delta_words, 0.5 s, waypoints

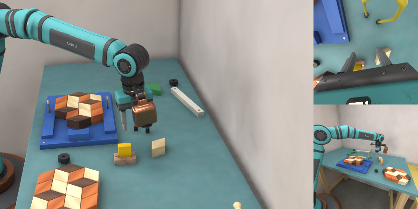R -70 675 1228, 2 100 7, 95 -4 31, 60. Base. Camera 757, 0 44 90, 100 0 0

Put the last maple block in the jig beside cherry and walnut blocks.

R right 74 down 13 near 31 tipnear 4 cw 18 tipleft 2 B500500500
